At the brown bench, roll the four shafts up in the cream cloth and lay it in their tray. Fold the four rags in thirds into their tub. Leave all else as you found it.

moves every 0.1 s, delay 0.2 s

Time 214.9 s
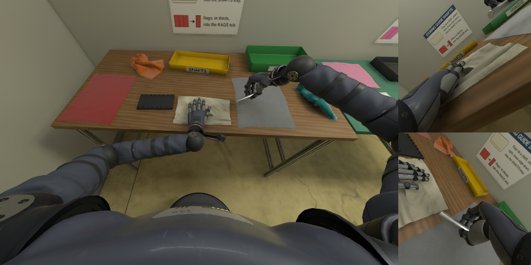C558 R557606367498600505455495589010t515537623i521561625m504562624r487562623l472561609e622563283 L500636353502588548496548413030t556396574i527356596m505346602r482355597l460377585e418608293 E503558

L500501509m500501500
L500500509i500501502
L501501509i500500501
L501501509m500501499
L500501509m500501499
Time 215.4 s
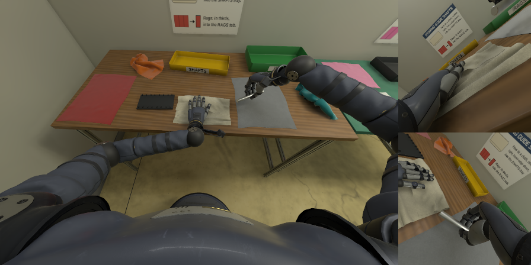C558 R557606367498600505455495589010t514537623i521561625m504562624r487561623l472561609e622563283 L501636358502587549496549413030t556396574i527356597m504347603r482355597l460377585e419607294 E503558

L500501508i500500499m500501498
Rt502525489 L500501505i500499499
Li500501500m500499497
Lt499500501m500499500
Lm500501503
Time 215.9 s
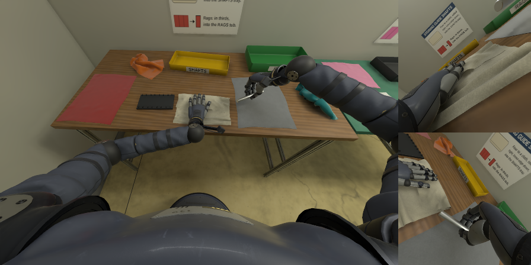C558 R557606367498600505455495589010t515537623i522561625m504562624r487561623l472561609e622563283 L501636362502588548496548413029t556396574i527355596m504348602r482355597l460377585e420607295 E503558

Lm500501502
L500501500t501501501i500500501
Lm500499499
hold
Lt500501501
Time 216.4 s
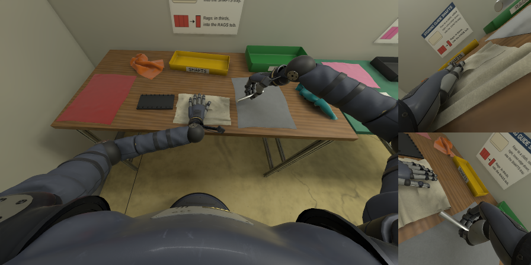C558 R557606367498600505455495589010t515537623i522561625m504561624r487561623l472561609e622563283 L501636362502587548496548413029t556396574i527356596m504347603r482355597l460377585e420607295 E503558

Lt499501501
Rt503525488m500492496r501496499 Li500501501
Lr500501501
Lt500500501
hold
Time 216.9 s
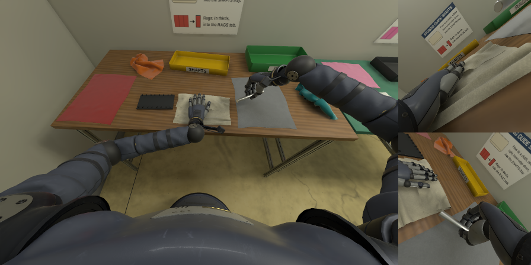C558 R557606367498600505455495589010t515536623i522561625m504561624r487561623l472561609e622563283 L501636362503587548496548413030t555397574i527356596m504347602r482355597l460377585e420607295 E503558

Rm500493497r500498499
hold
hold
Li500501501
hold
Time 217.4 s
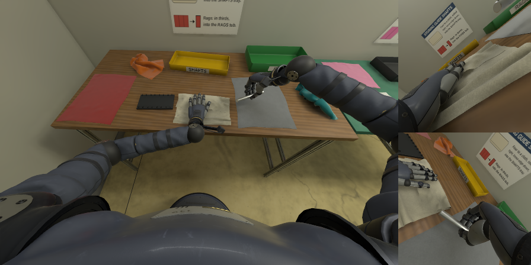C558 R557606367498600505455495589010t515537623i522561625m503561623r487560622l472561609e622563283 L501636362502587548496549413030t555396575i527356596m504347602r482355597l460377585e420607295 E503558

hold
hold
Lt500500499i500502501r500501502
hold
Li501502502
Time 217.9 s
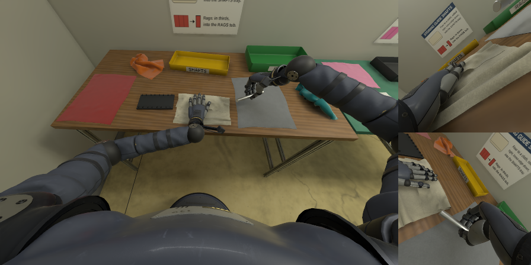C558 R557606367498600505455495589010t515537623i522561625m503561623r487560622l472561609e622563283 L501636362502587548496549413030t555396575i527356596m504347602r482355597l460377585e420607295 E503558

Li500501502r500501501
Lr500499499
Li500499499r500499499
Li500499499
Lm500502502
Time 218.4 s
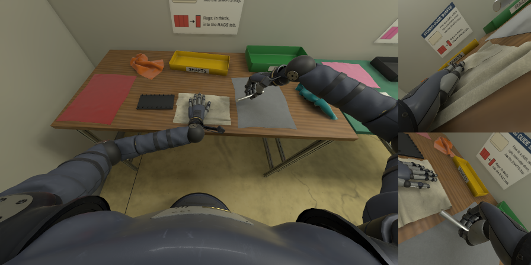C558 R557606367498600505455495589010t515537623i522561625m503561623r487560622l472561609e622563283 L501636362502588548496548413030t555396574i527358598m504346601r482355598l460377585e420607295 E503558

hold
hold
L500500503m500502503
L500501507
L501501508e501495505
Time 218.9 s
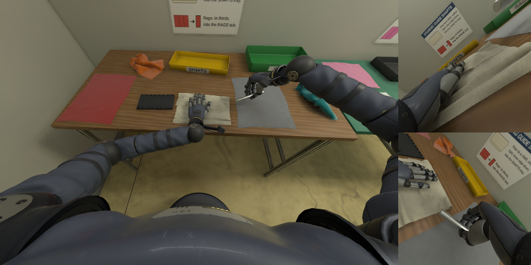C558 R557606367498600505455495589010t515537623i522561625m503561623r487560622l472561609e622563283 L501636362502588548496548413030t555396574i527357597m504346601r482355598l460377585e420607295 E503558

L500501508
Rt503525489i499483493m501494498r501497499 L500501508
L500501509
L500501509t500500501
L500502509
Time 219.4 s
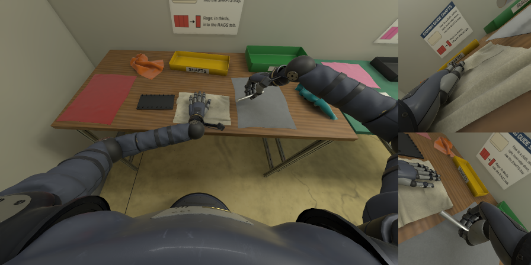C558 R557606367498600505455495589010t516536623i522561625m504561624r488560622l472561609e622564283 L501636367503587549496549413030t555396574i527356596m505347603r482355597l460377585e421605297 E503558

L500502509m500500499r500501499
L500502509i500501501m500499499
L500502509m500499498r500501499
L500502509t501501502r500501499
L500502508r499501498
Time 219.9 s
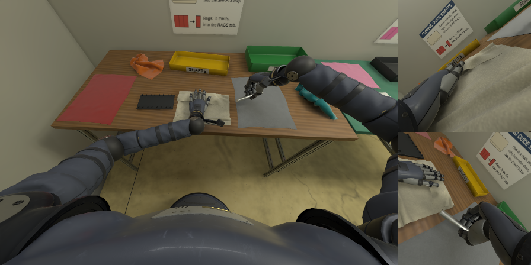C558 R557606367498600505455495589010t516536623i522561625m504561624r488560622l472561609e622564283 L501636371502587549496549413029t555395574i527357597m505347602r483355598l460377585e422604298 E503558

L500502508r499501498
L500503506r499499497
Lt501502502r500499500
Lt502502502r501501502
Lr500501502
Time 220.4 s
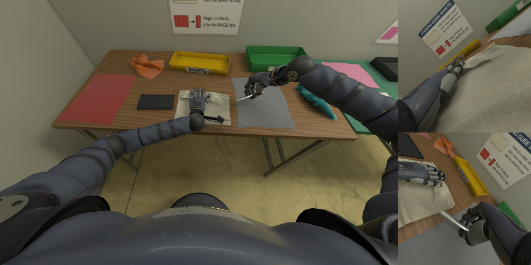C558 R557606367498600505455495589010t516536623i522561625m504561624r488560622l472561609e622564283 L502636375503587549496549413028t554395574i527357597m505347602r482355596l460377585e423604299 E503558

Lr500499500
Lr500499499
L500502500
L500499500
L499495500
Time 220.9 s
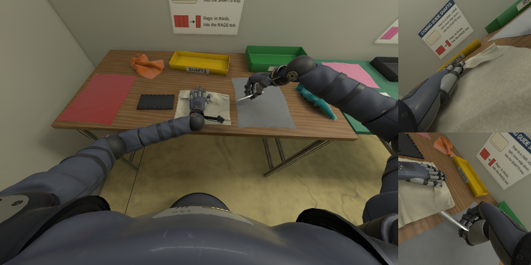C558 R557606367498600505455495589010t516536623i522561625m504561624r488560622l472561609e622564283 L502636375503587548496549413029t556396574i527357597m505347602r482356598l460377585e423604299 E503558

Ri498482492 L498491499
L496487498e494493504
L492483495t499499499
L488481493498500500500
L482480492497500500500
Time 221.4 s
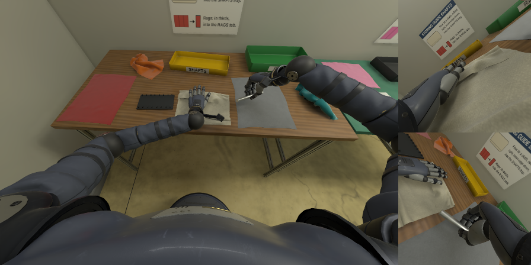C558 R557606367498600505455495589010t516536623i522561625m504561624r488560622l472561609e622563283 L500631373502588548496548412030t556397576i527357597m505347602r482355597l460377585e421601300 E503558

L478479490497501500500
L471480489497502501500
L465481488496503501500e463483493
L460482488495504501500e457478490
L458483487494505501500
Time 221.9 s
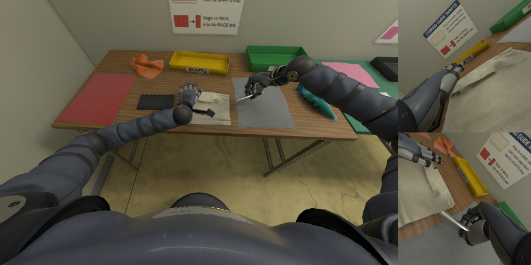C558 R557606367498600505455495589010t516536623i522561625m504561624r488560622l472561609e622564283 L486620368503590543493543410029t556396575i527357597m505347602r482355597l460377585e406596298 E503558

L457483487494505501500
L457483487495505500500
Rt504526488 L457483487495505500500
L457483487495504501500e461467473
L457483487495504501500
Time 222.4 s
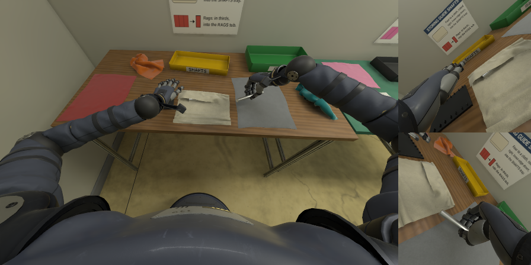C558 R557606367498600505455495589010t516536623i522561625m504561624r488560622l472561609e622563283 L464611360506594534484534407029t556396575i527357597m505347602r482355597l460377585e384583287 E503558

L459484488494504501500
L473489492496503500500
hold
hold
hold
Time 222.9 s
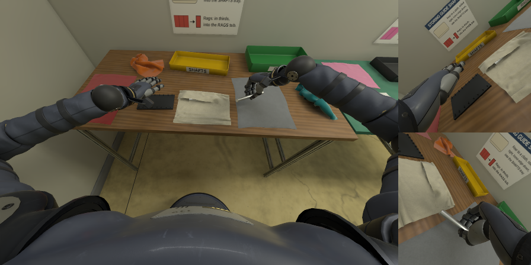C558 R557606367498600505455495589010t516536623i522561625m504561624r488560622l472561609e622564283 L448605355506596527479528406029t556396575i527357597m505347602r482355597l460377585e371570275 E503558

hold
L499500499
Lt502501500i500501501
Lt517516510i498508509m500505506r500501502
Lt522545528i496519518m500517515r502509509l502503504
